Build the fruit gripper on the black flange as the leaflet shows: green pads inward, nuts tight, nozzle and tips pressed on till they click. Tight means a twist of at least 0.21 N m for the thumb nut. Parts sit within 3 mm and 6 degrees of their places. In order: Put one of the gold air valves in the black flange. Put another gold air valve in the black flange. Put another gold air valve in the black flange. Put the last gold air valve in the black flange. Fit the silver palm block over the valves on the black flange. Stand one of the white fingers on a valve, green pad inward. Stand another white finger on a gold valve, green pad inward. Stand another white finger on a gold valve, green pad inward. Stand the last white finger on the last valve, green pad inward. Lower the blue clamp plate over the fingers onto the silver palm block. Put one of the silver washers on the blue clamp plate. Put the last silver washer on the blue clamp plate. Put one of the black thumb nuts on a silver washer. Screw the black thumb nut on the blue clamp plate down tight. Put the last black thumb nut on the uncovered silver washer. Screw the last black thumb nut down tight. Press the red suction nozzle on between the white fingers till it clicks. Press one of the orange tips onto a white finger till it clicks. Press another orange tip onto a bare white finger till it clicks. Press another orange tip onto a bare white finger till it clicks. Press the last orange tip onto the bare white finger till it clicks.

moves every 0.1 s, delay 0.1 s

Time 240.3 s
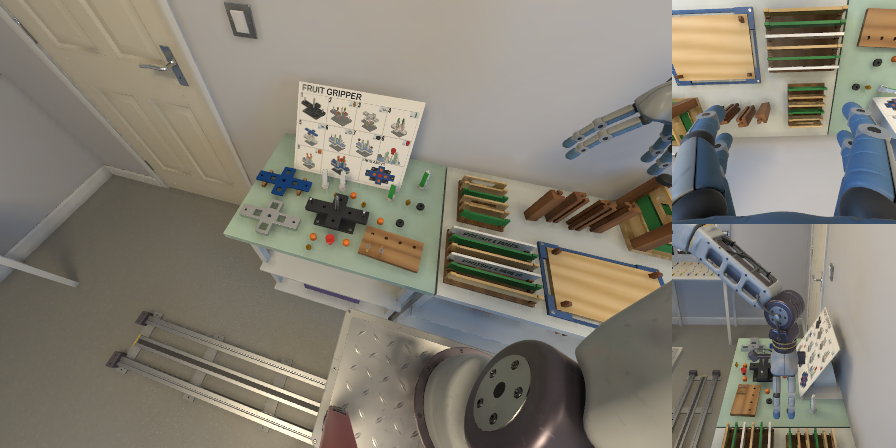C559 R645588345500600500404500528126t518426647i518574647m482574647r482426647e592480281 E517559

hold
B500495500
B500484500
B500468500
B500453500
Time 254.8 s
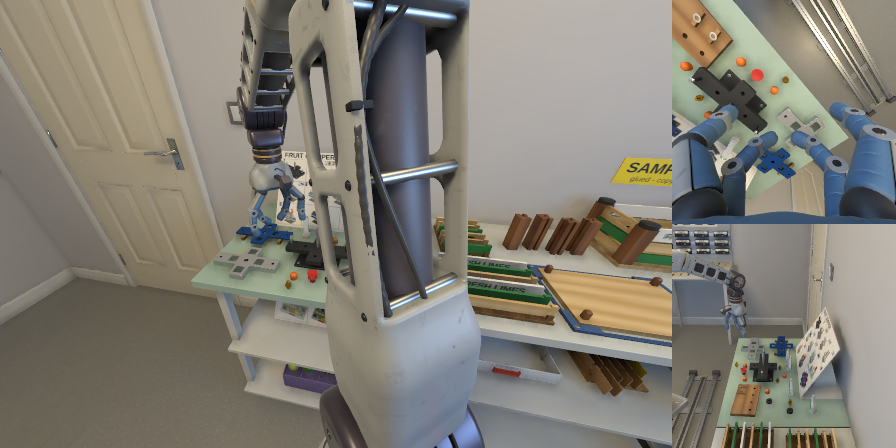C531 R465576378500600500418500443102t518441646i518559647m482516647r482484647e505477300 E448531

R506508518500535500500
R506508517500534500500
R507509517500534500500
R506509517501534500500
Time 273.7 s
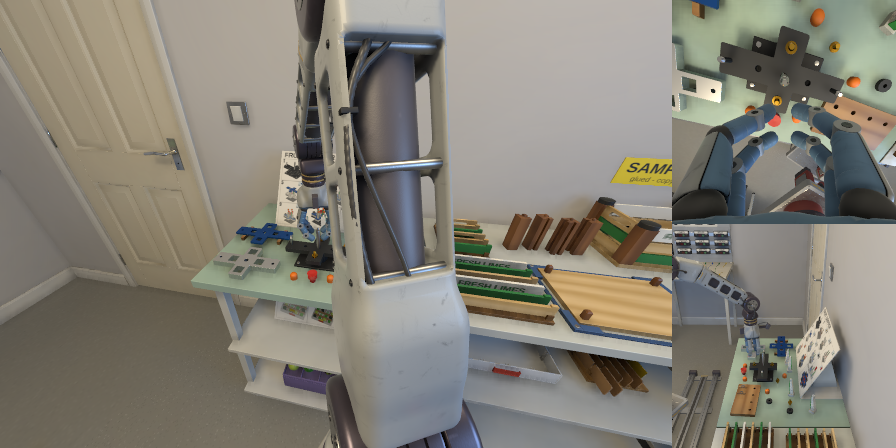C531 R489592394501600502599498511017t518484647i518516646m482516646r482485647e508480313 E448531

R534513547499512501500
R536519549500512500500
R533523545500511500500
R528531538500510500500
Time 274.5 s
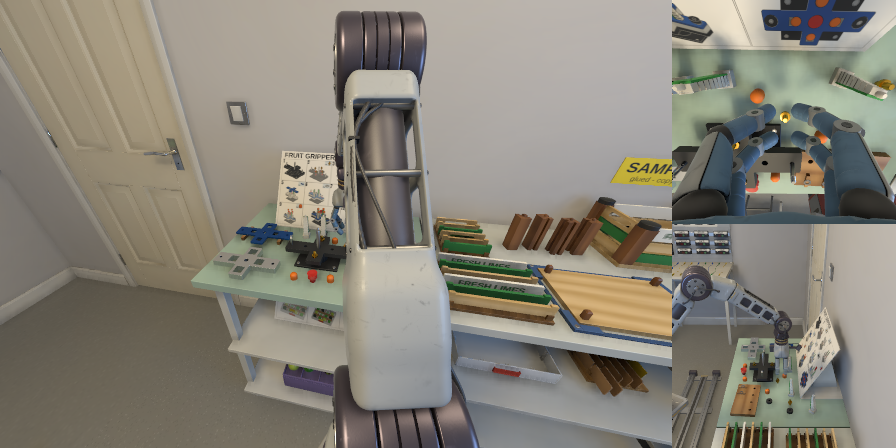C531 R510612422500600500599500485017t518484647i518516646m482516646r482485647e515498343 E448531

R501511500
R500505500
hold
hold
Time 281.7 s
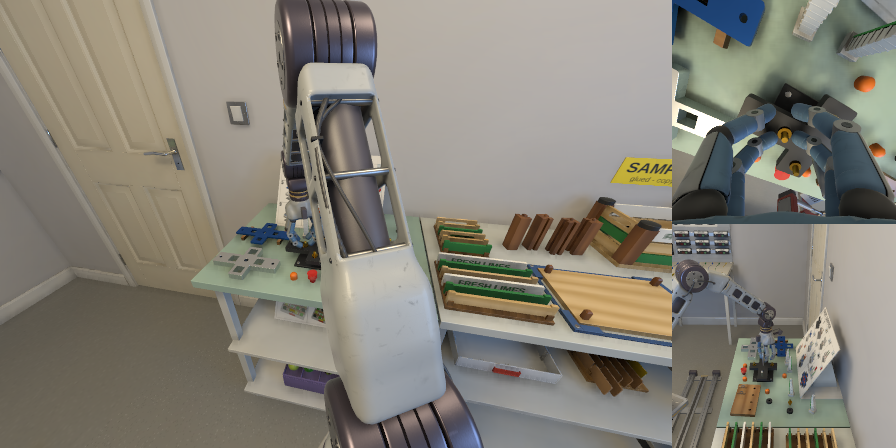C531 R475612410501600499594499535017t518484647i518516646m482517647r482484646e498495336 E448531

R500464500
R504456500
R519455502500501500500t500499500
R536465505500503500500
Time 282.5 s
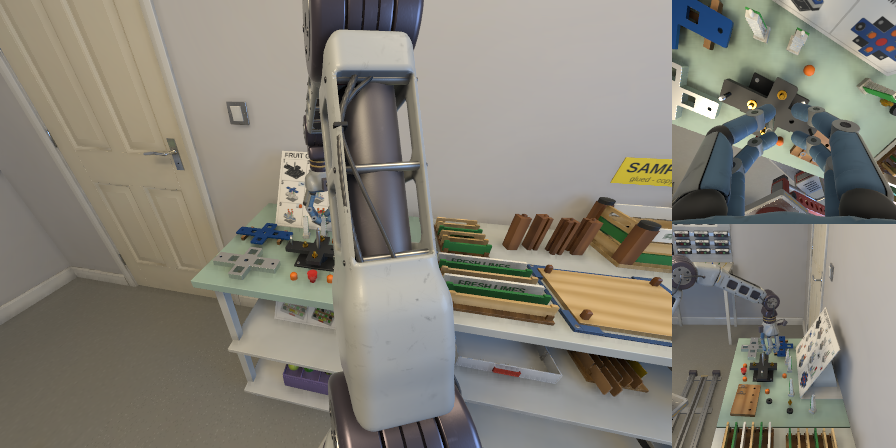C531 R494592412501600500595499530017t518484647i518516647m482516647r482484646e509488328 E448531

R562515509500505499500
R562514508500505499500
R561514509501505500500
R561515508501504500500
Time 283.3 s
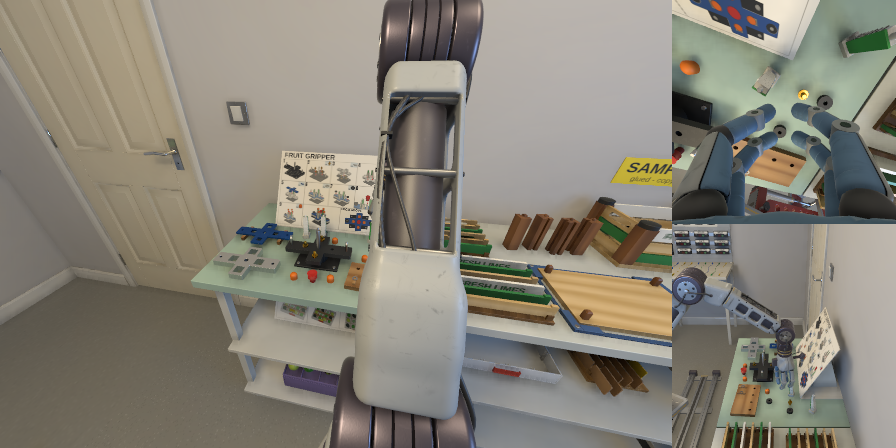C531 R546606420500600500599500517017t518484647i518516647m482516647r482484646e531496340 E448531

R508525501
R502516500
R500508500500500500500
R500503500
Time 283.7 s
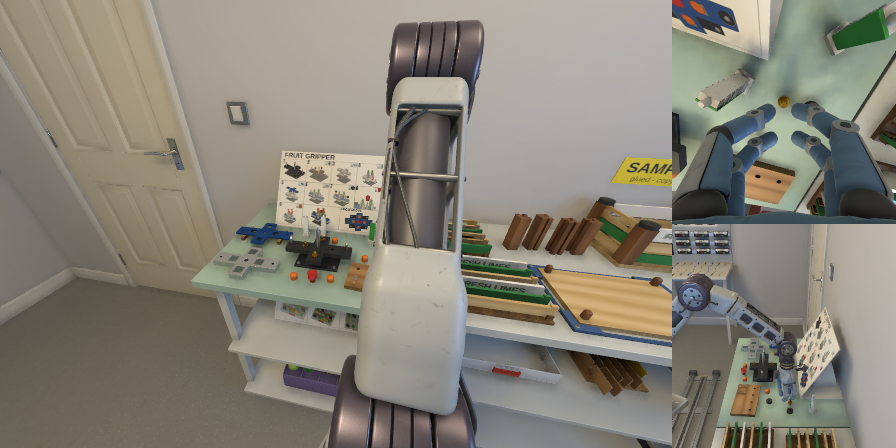C531 R550614421501600501599499515017t518484647i518516647m482516647r482484646e533499343 E448531

hold
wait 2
R500508499
R500515498
R501518498
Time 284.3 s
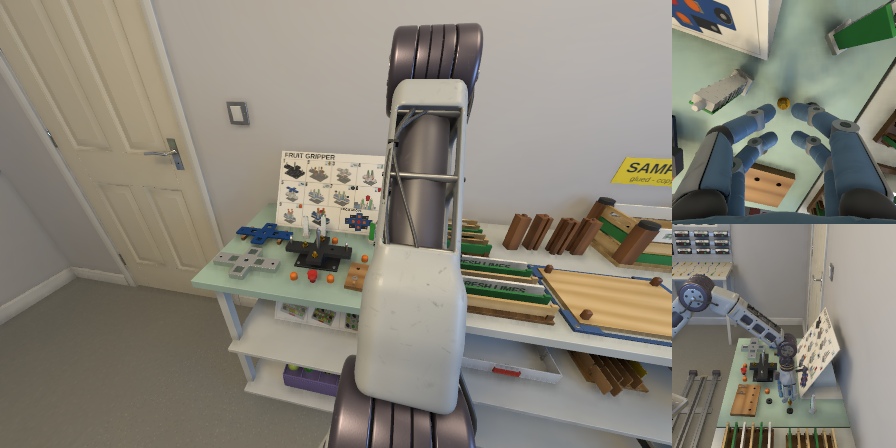C531 R550617420500600500599500515017t518484647i518516647m482516647r482484646e533500344 E448531

R501513499
R500508500
hold
hold
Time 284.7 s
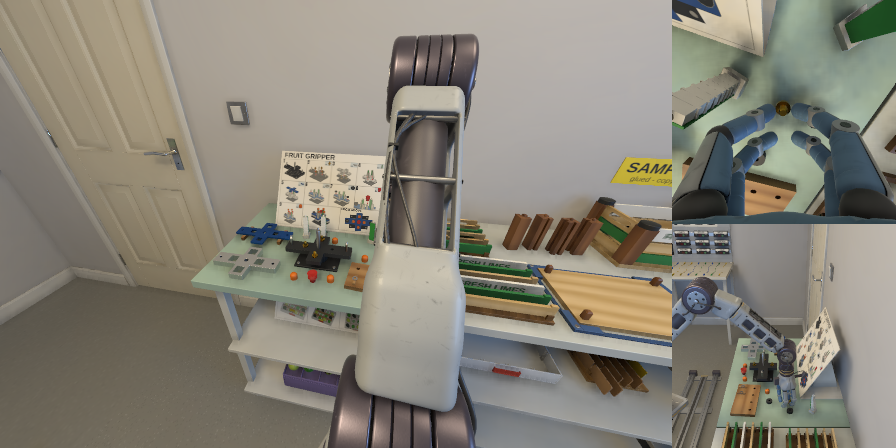C531 R550621420500600500599500515017t518484647i518516647m482516647r482484646e534502346 E448531

hold
Rt500504500i500495500m500496500r500502501
Rt500505500i500493500m500495500r500504501
Rt500505500i500493499m500495500
Rt500500499i500498499m500495500r500506500
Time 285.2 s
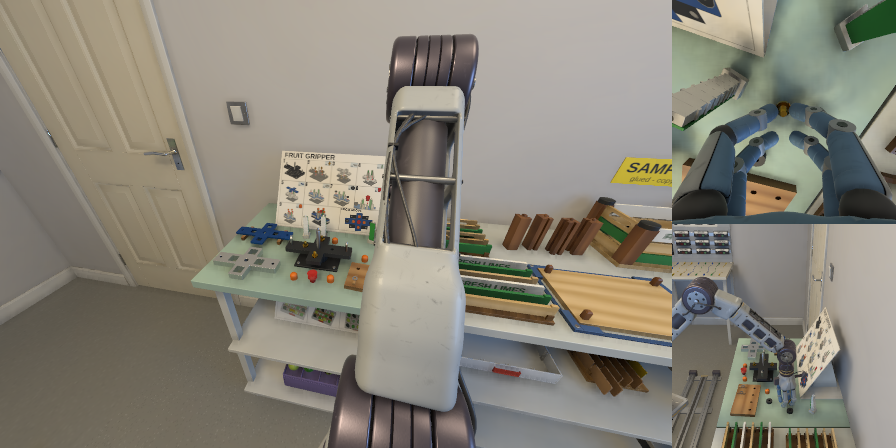C531 R550621420500600500599499515010t518487647i518513648m482512647r482487647e534501346 E448531

Rt500499500m500495500r500506500
Rm500495500r500506500
Rm500494500r500506500
Rt500504499i500494498m500496498r500505498
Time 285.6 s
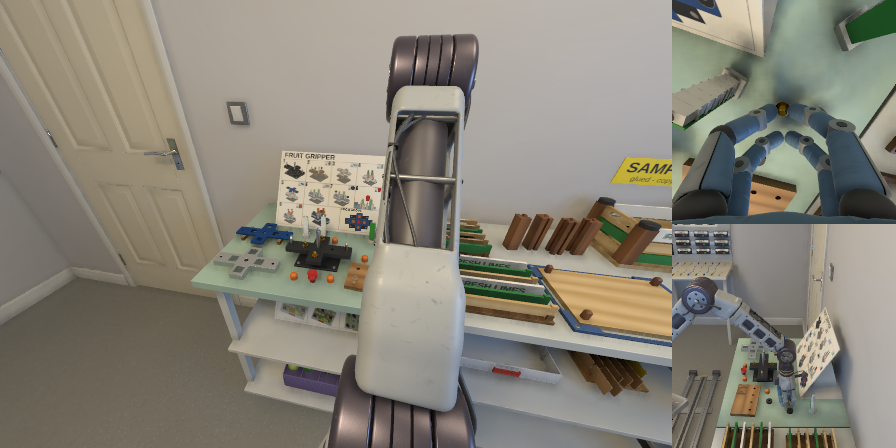C531 R550621420500600500599499515010t518486647i518512647m482507647r482493647e534501346 E448531

Rt500507497i500490496m500493495r500507495
hold
R499497499t500507497i500489496m500491496r500509496
R496490498t500508497i500489496m500490496r500510496
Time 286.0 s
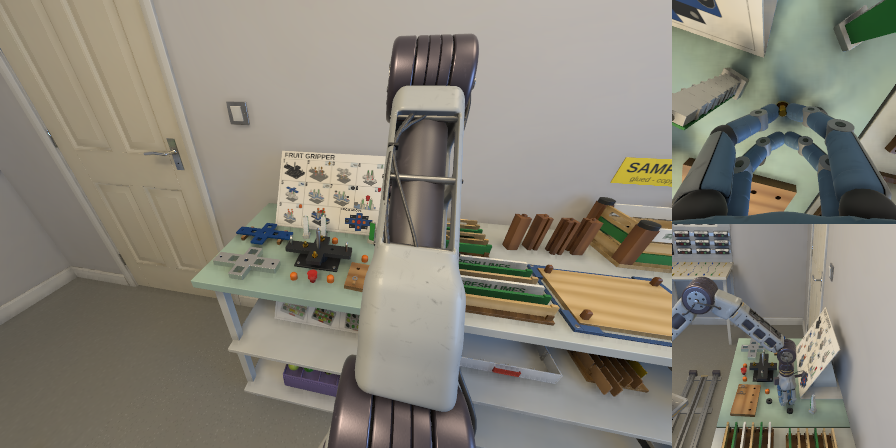C531 R550621420500600500599499515006t518488646i518510646m482506645r482494645e534501345 E448531

R487483495500498500500i500488496m500489496r500511496
R473480489500497500500t500510497i500487495m500488495r500512495
R461478483500495500500
R454476480500495500500
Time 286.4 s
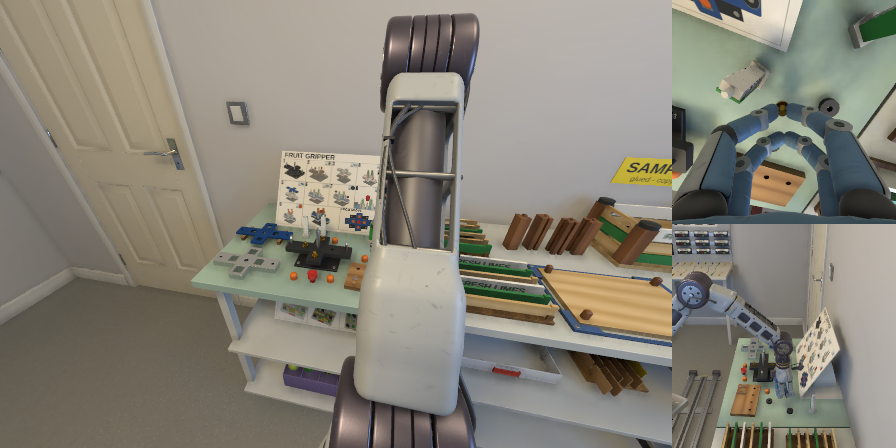C531 R542615417501600501598499518005t518488647i518509646m482506646r482494646e530497342 E448531

R451475479499494500500
R450475478499494500500
R450474478500494501500
R450474478500495501500
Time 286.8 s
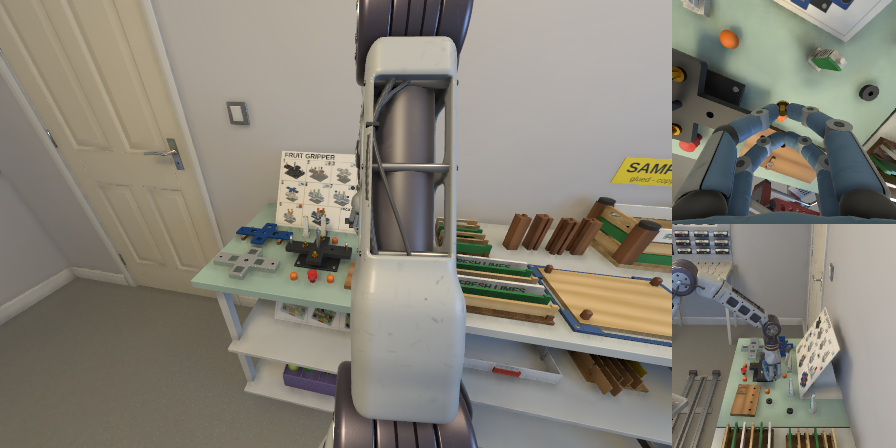C531 R520603407501600501596499527005t518489647i518510647m482506646r482494646e519487328 E448531

R451481479500495500500
R454493480499495500500i500486493r500512494
R465507485499496501500
R481522492
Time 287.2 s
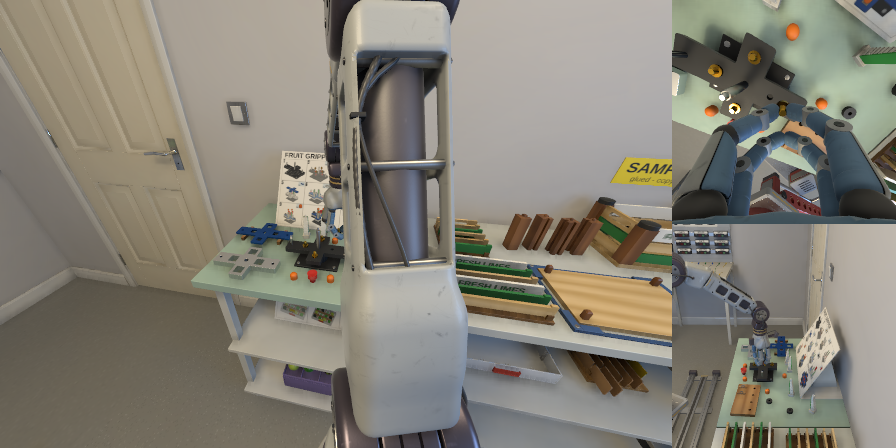C531 R502599398501600501594499534005t518488647i518509646m482506646r482494646e512483320 E448531

R494526498500499500500
R499521500
R500510500
hold
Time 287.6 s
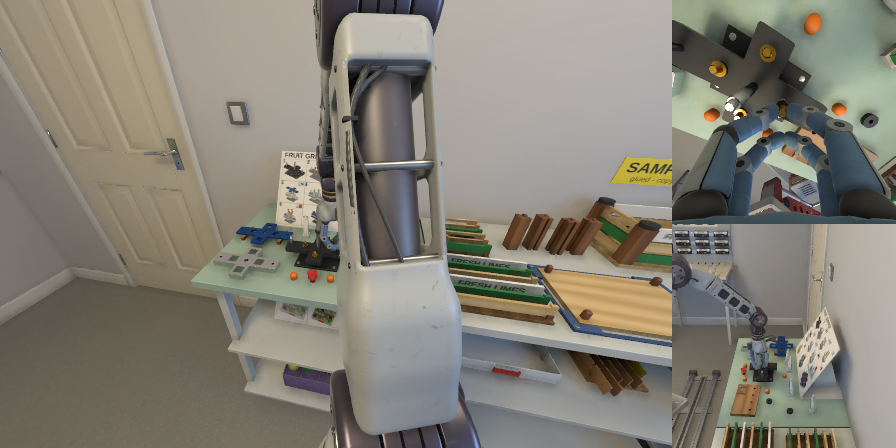C531 R500607398501600500594499535005t518488647i518509646m482506646r482494646e511485324 E448531

hold
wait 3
R501503500500500501500
R501506499
R501507499
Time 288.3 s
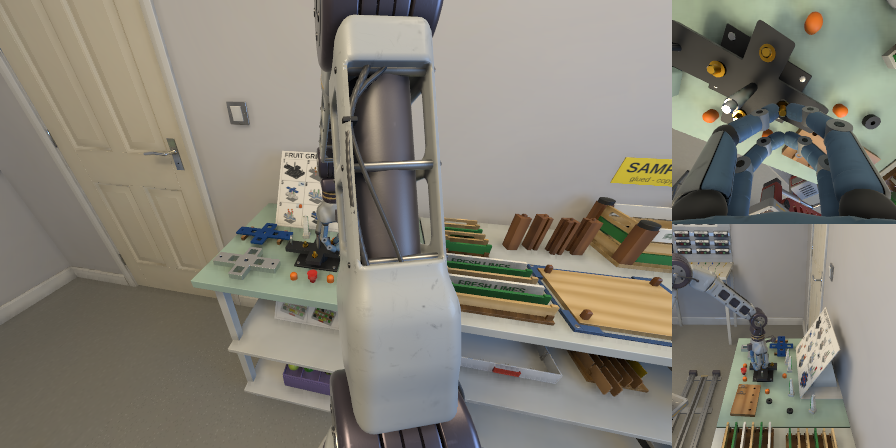C531 R500608398500600501594499535005t518488647i518509646m482506646r482494646e511485325 E448531

R500505500
hold
R500501500
hold
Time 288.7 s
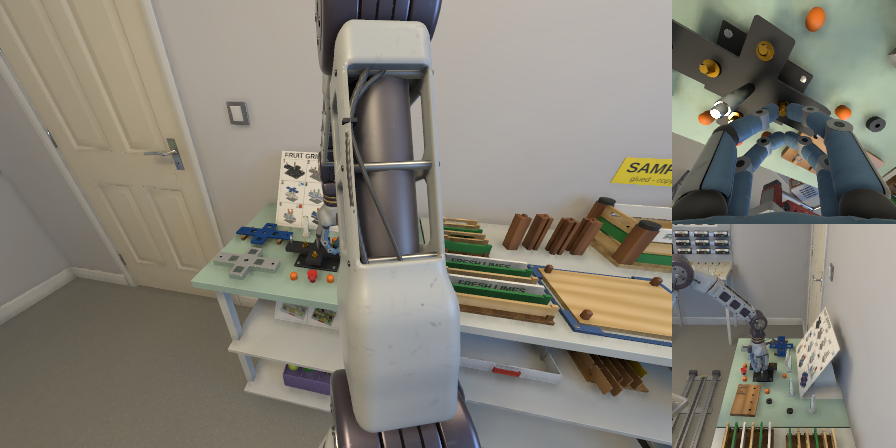C531 R500610398500600500594500535005t518488647i518509646m482506646r482494646e511486326 E448531

hold
R500503500
R500505500
R500506500
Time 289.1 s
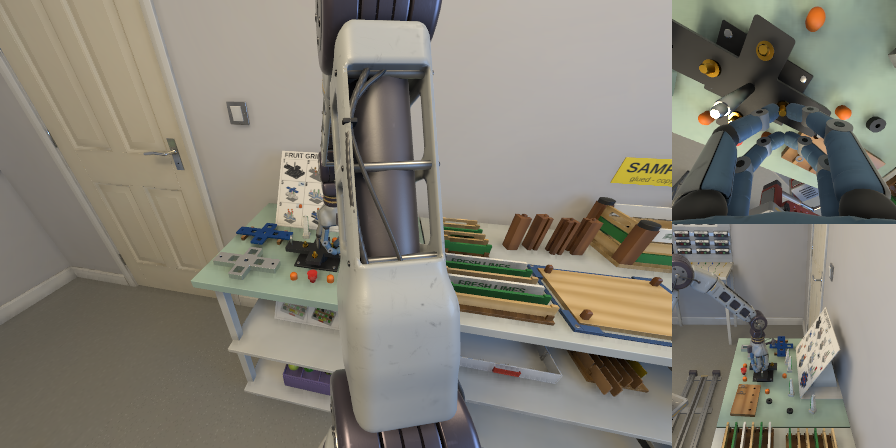C531 R500611398500600501594500535005t518488647i518509646m482506646r482494646e511486326 E448531

R500504500
hold
hold
hold
Rt500505498i500493498m500494498r500506498
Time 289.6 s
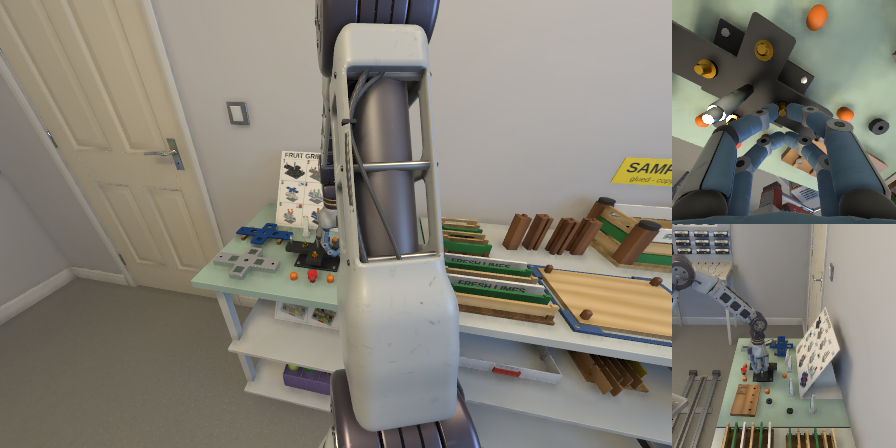C531 R500612398500600501594500535007t518487647i518510646m482507647r482493647e511487327 E448531

R500502500500500500500t500499500i500499500m500499500r500501500
Ri500501500m500501500r500499500
Rt500499500
Ri500502500m500501499r500499499
Rt500499500
Rt500495500i500506500m500505500r500495500
Rt500494499i500507500m500507500r500492500
Rm500507501
Rt500499500i500501501
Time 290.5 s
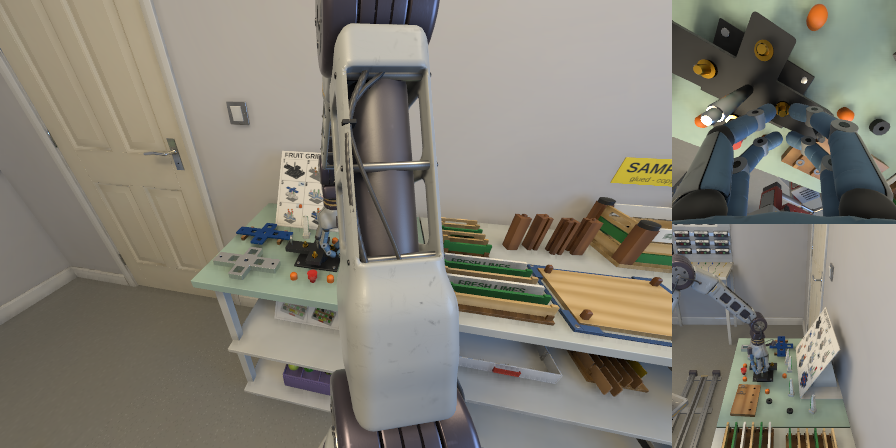C531 R500612398500600501594500535016t518483647i518515646m482511646r482489646e511487327 E448531

Rt500502500i500499500
hold
R500494500t500502500i500499500m500501500r500499501
R500485500
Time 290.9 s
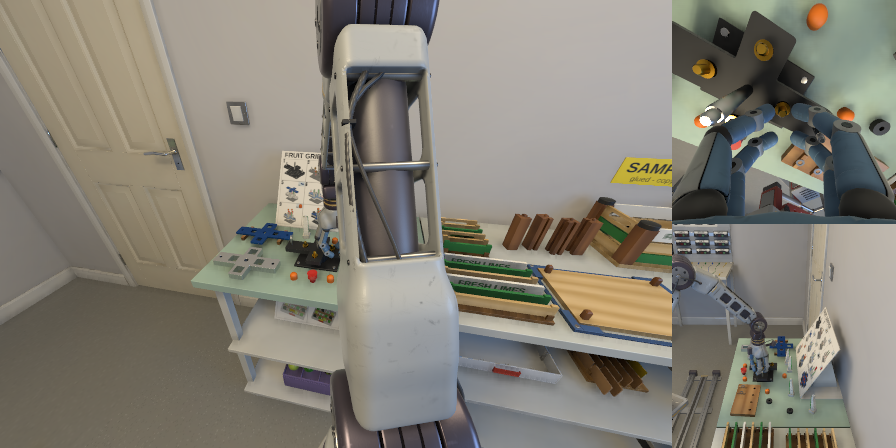C531 R500612398500600501594500535017t518483646i518516646m482515647r482484646e511486326 E448531

R500471500
R499456500
R499458499
R499477500
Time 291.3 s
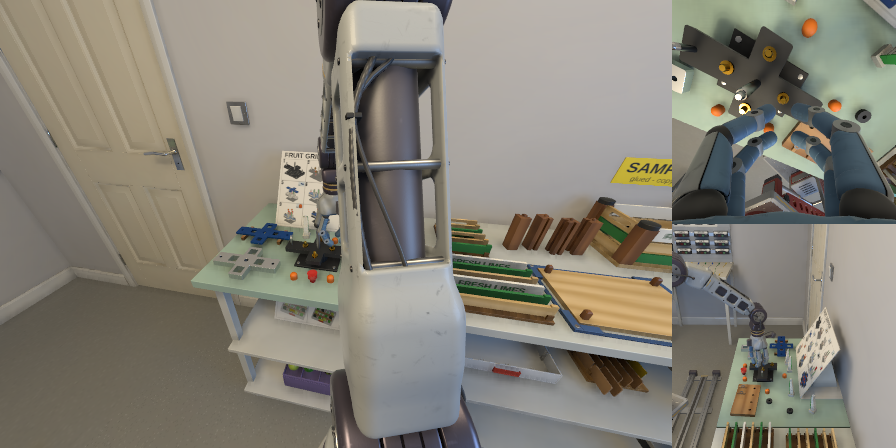C531 R500599398500600501594500535016t518484646i518516647m482516647r482483647e512483321 E448531

hold
hold
hold
R500491500t500497500i500504500m500504500r500497500
R497481500t500493500i500507500m500508500r500493500
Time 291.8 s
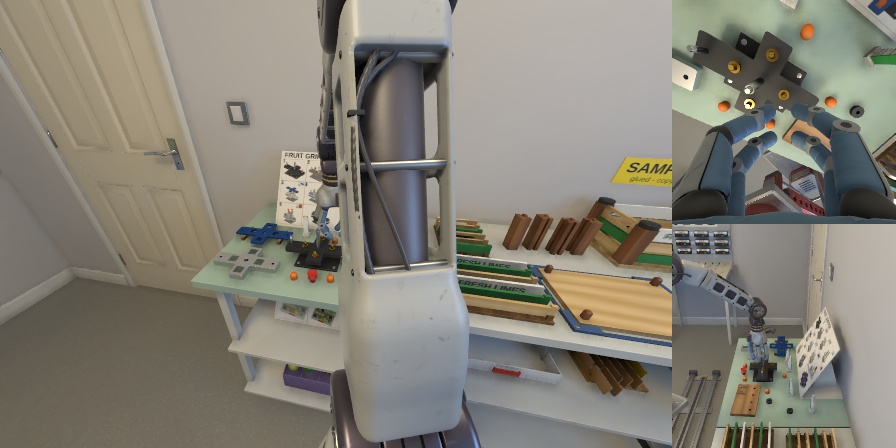C531 R500596398500600501594500535016t518484646i518516647m482516647r482483647e512482318 E448531

R483478500500498500500t500490500i500510500m500510500r500490500
R466484500500496500500t500489500i500511500m500512500r500489500
R449495500500495500500t500489500i500512500m500512500r500488500
R440505500500494500500t500489500i500512500m500512500r500488500
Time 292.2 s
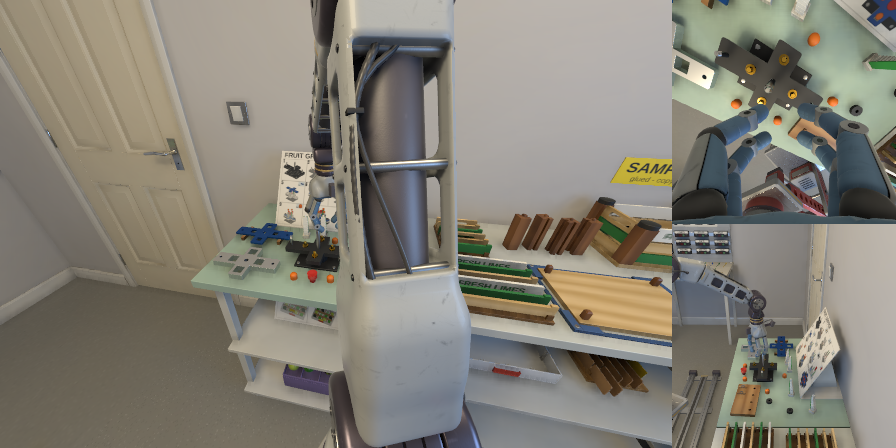C531 R491588398500600501592500538039t518472647i518527647m482527647r482473647e508481315 E448531

R435512500500493500500t500489500i500512500m500512500r500488500
R436512500500493501500t500489500i500512500m500512500r500488500
R435512500499493501500t500488500i500512500m500512500r500488500
R436512500499493501500t500488500i500512500m500512500r500488500
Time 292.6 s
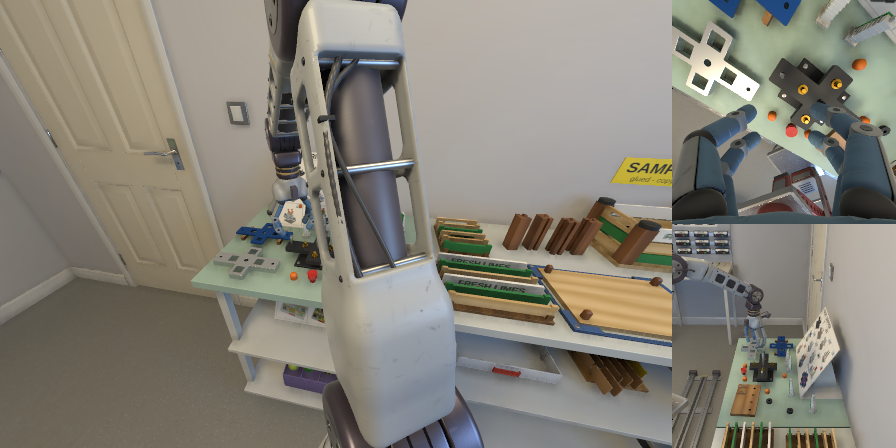C531 R468591397500600501589499546063t518460647i518539647m482539647r482461647e500484319 E448531

R435514500500493500500t500489500i500512500m500512500r500488500
R438516500500494501500t500489500i500512500m500512500r500488500
R447528500500495501500t500489500i500512500m500512500r500488499
R461540500500496501500t500488500i500512499m500512499r500488499
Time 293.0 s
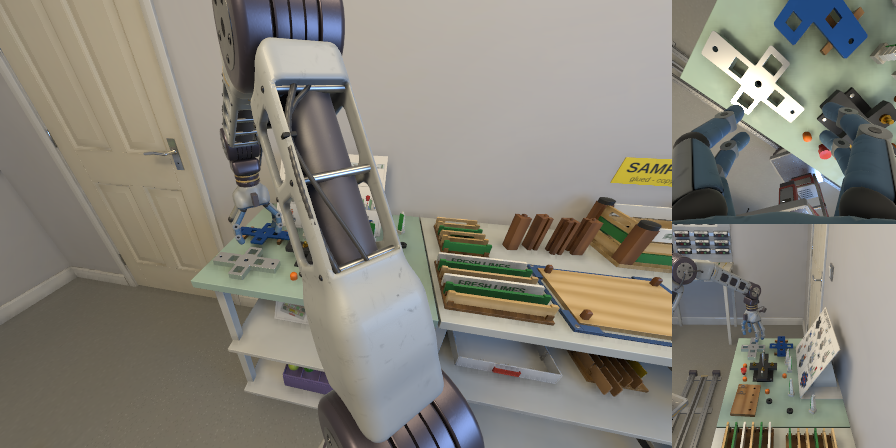C531 R441597397500600500584500554091t518446647i518553647m482554647r482447647e486491325 E448531

R478545500t500489500i500512500m500511500r500488500
R492540500t500492500i500509500m500509500r500491500
R499529500t500495500r500495500
R500518500i500502500m500502500
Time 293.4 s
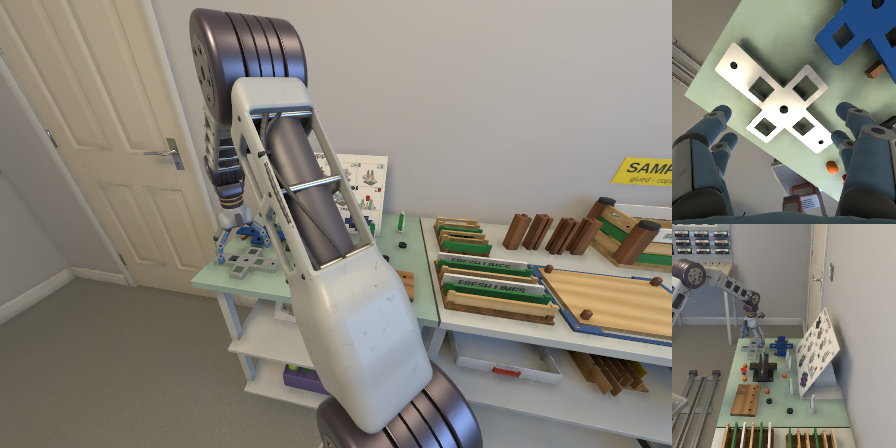C531 R430614396500600500582500557120t518432647i518568647m482568647r482432647e477500332 E448531

R501508500
hold
hold
hold
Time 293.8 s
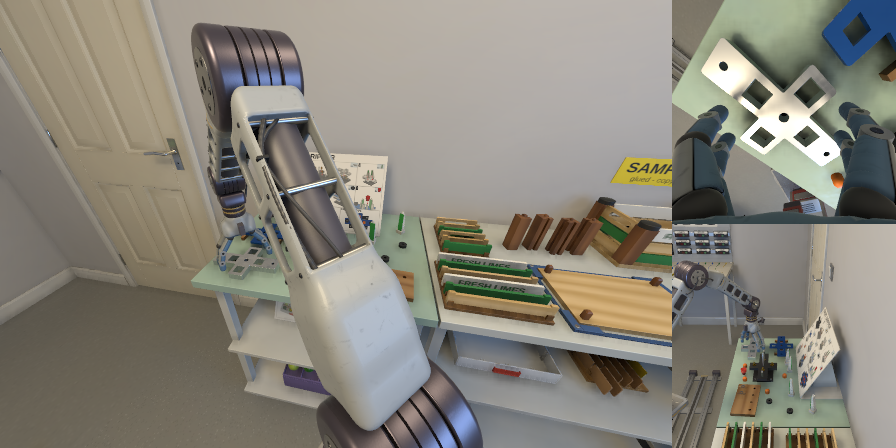C531 R430619396500600500582500557125t518430647i518570647m482570647r482430647e476501333 E448531

hold
R499508501
R499515502
R499517501
R500512500
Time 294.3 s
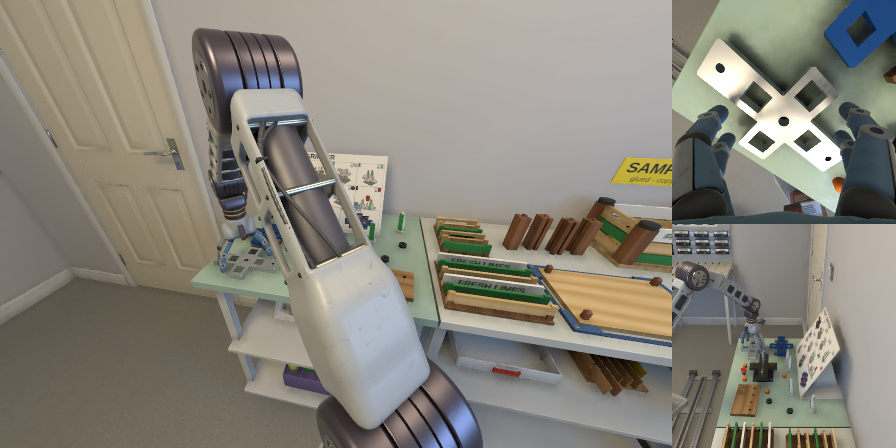C531 R430622397500600500582500557125t518430647i518570647m482570647r482430647e475503335 E448531

R500507500
hold
hold
Rt500502500i500499500m500499500r500501500
Rt500506500i500495500m500495500r500505500
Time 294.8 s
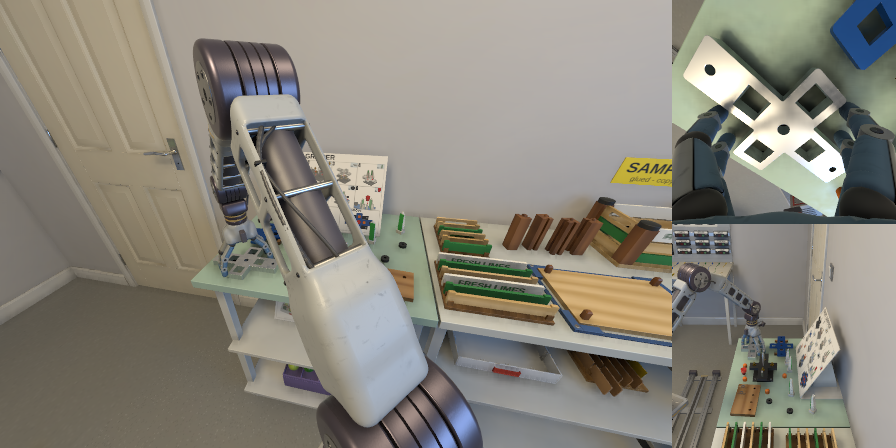C531 R430625397500600500582500557121t518432647i518568647m482568647r482432647e474504336 E448531

Rt500509500i500492500m500492500r500508500
Rt500510500i500490500m500490500r500510500
Rt500509500i500490500m500490500r500511500
Rt500506500i500491500m500491500r500500499
Rt500505502i500486502m500485502r500515502
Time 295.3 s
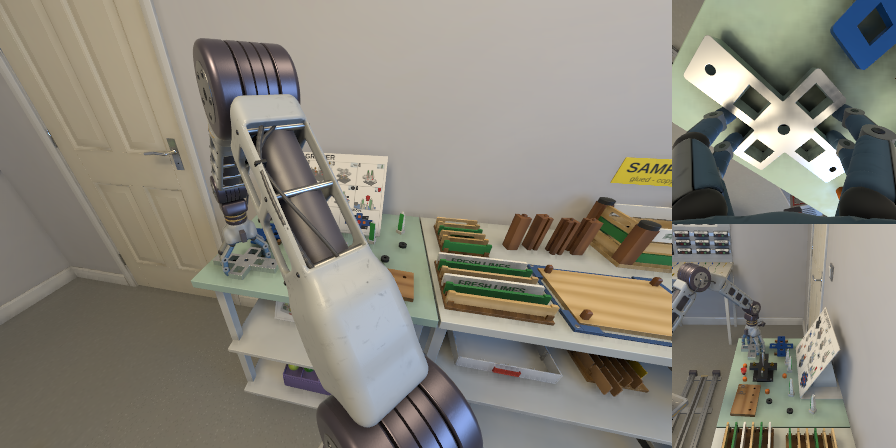C531 R430625397500600500582500557103t518441647i518560647m482560647r482439646e474504336 E448531

Rt500517503i500468501m500468501r500534501
R500499500t500529501i500454496m500454496r500550496
R500492500i500456496m500455496r500548496
R500482500
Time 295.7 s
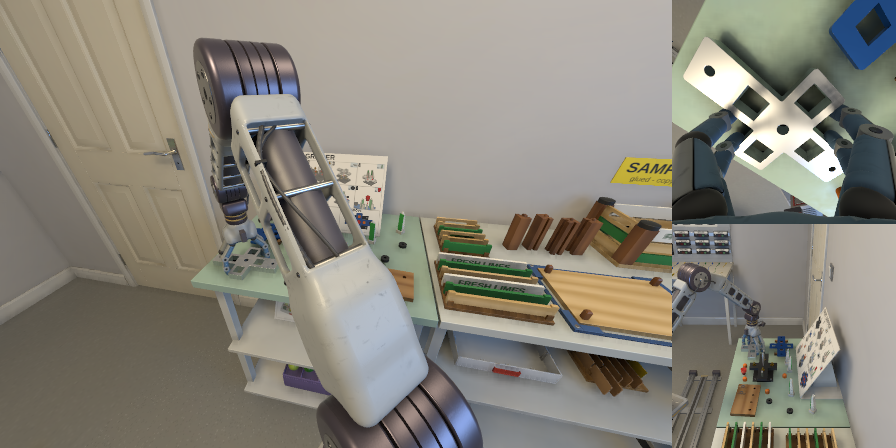C531 R430625397499600500582501557099t517442648i518556648m482557647r482442647e474504336 E448531

R500465500
R502451500
R512444501
R525447503
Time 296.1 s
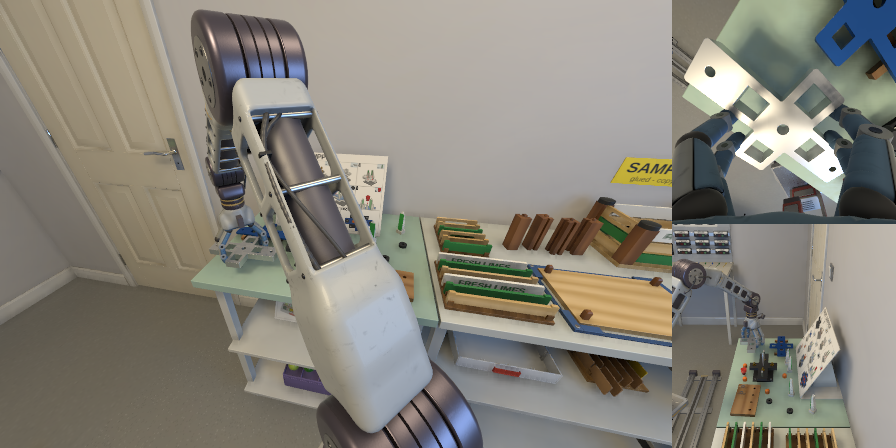C531 R431610397499600500582500557099t516442648i518556648m482557647r482443647e478499332 E448531

R541458505
R552470506
R559478506
R560480505
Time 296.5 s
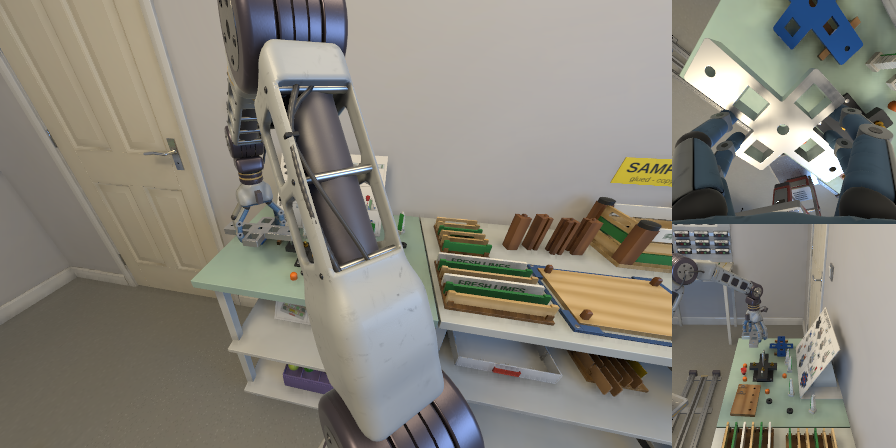C531 R452594399499600500582501557099t516442648i518556648m482557647r482443647e492489324 E448531

R560481506t503528500i499457496m499455496r499545496
R559481506i499457496m499455496r499545496
R558483506i499457496m499455496r499545496
R554487506i498457496m498455496r498545496
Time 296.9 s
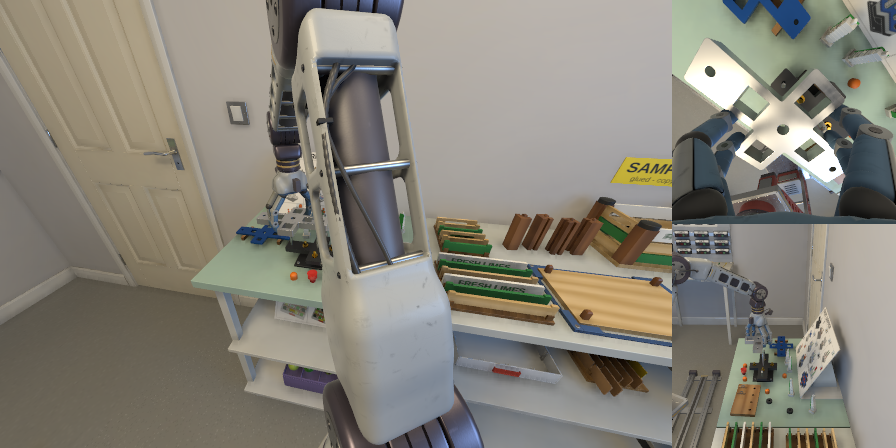C531 R476586402499600500582501557099t517442648i518556648m482557647r482443647e503484320 E448531

R540502504i498457496m498455496r498545496
R523516502i498457496m498455496r498545496
R509521501i498457496m498455496r498545496
R503515501i498457496m498455496r498545496
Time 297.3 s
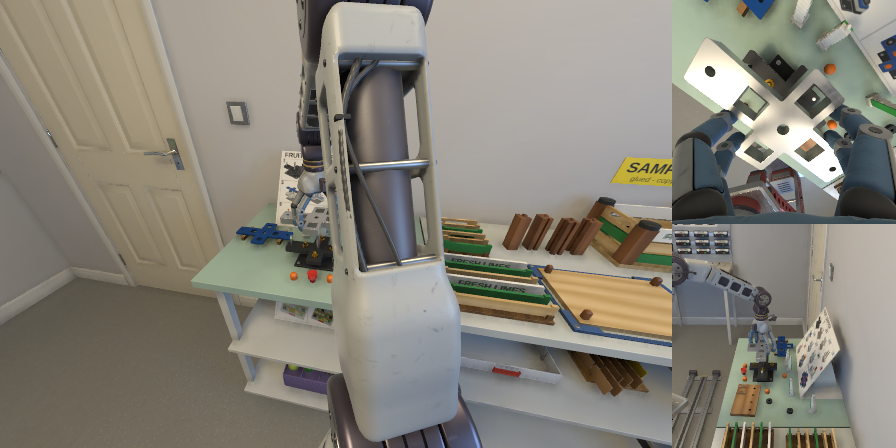C531 R487590404499600500582501557099t517442648i518556648m482557647r482443647e507484321 E448531

Ri498457496m498455496r498545496
Ri498457496m498455496r498545496
Ri498457496m498455496r498545496
Ri498457496m498455496r498545496
R500499500i497457496m497455496r497545496
Ri497457496m497455496r497545496
Rt503527500i497457496m497455496r497545496
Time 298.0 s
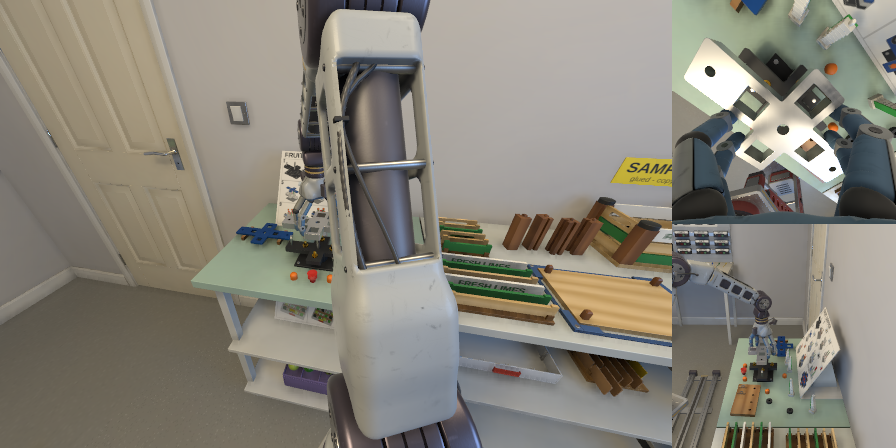C531 R488593404500600500582500557099t517442648i518556648m482557647r482443647e507485323 E448531

Ri497457496m497455496r497545496
Ri497457496m497455496r497545496
R499501501500501500500i497457496m497455496r497545496
R499504502500501501500i497457496m497455496r497545496
R500506502i497457496m497455496r497545496
R501505501i497457496m497455496r497545496
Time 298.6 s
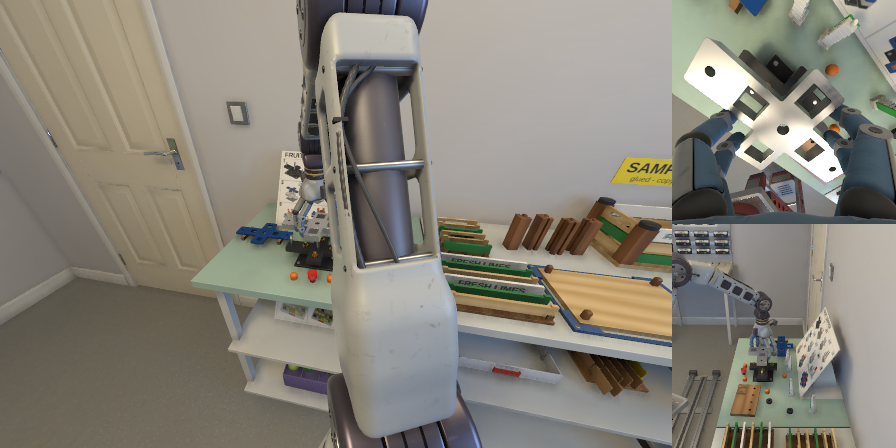C531 R487594404499600500583501556099t517442648i518556648m482557647r482443647e507485323 E448531

R500505500i497457496m497455496r497545496
R500504500i496457496m496455496r496545496
Ri496457496m496455496r496545496
Rt504527500i496457496m496455496r496545496
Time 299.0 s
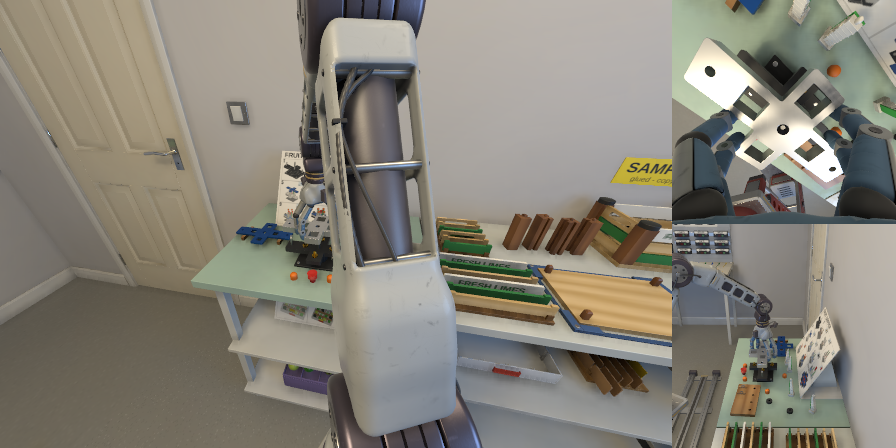C531 R488597404499600500583501556099t517442648i518556648m482557647r482443647e507486325 E448531

Ri496457496m496455496r496545496
Ri496457496m496455496r496545496
R500499500i496456496m496455496r496545496
R500506500i496456496m496455496r496545496
R500514500i496456496m496455496r496545496
R500517500i496457496m496455496r496545496
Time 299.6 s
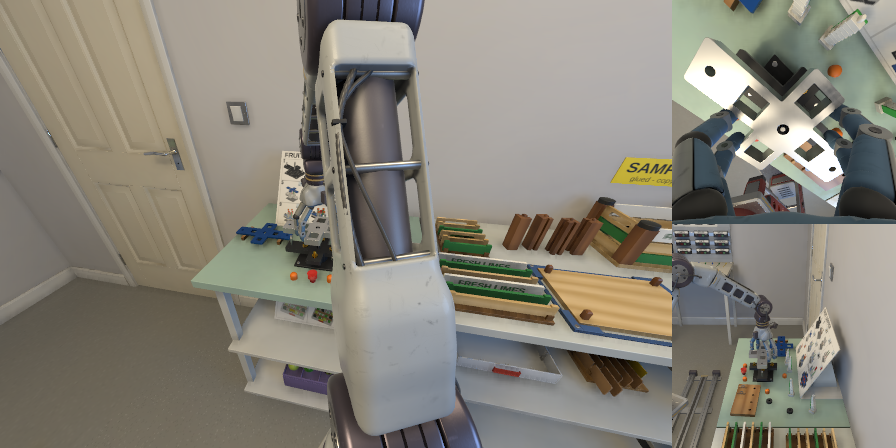C531 R488599404499600500583501556099t517442648i518556648m482557648r482443647e507486325 E448531

R500514500i496457496m496455496r496546496
R500510500i496456496m496455496r496545496
R500508500i495457496m496455496r496546496
R500507500i495457496m495455495r495546495
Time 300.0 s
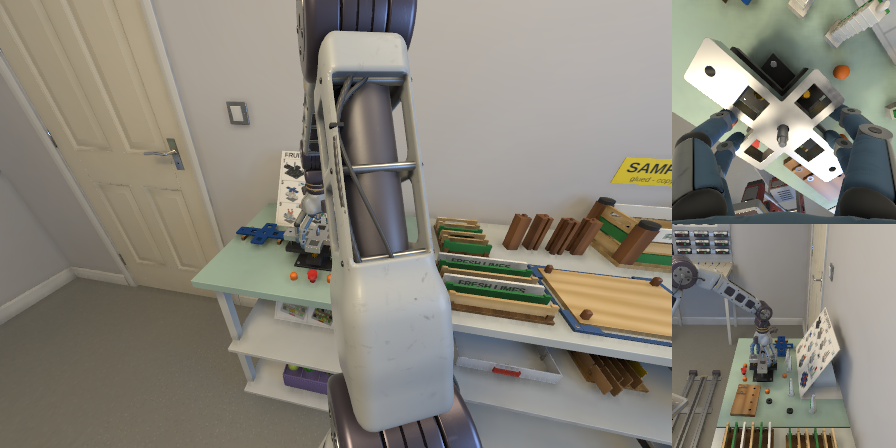C531 R488605404499600500583501556099t517442648i518556648m482557648r482443647e506488329 E448531

R500506500i495457496m495455495r495546495
Ri495457496m495455496r495546496
Ri495457496m495455496r495546496
Ri495457496m495455496r495546496
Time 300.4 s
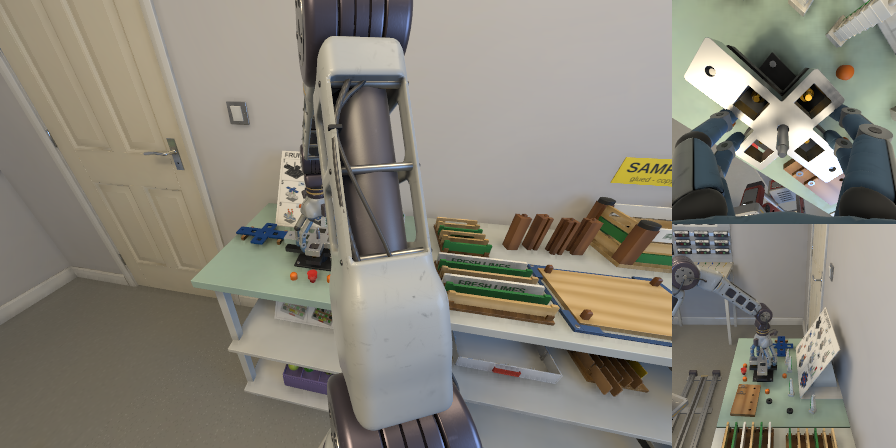C531 R488608404499600500583501556099t517442648i518556648m482557648r482443647e506489330 E448531

Ri495457496m495455495r495546495
Ri495457496m495455495r495546495
Ri495457496m495455495r495546495
R500499500i495457496m495455496r495546496
R500504500i495457496m495455496r495546496
R500509500i495457496m495455495r495546495
R500511500i495456496m495455495r495546495
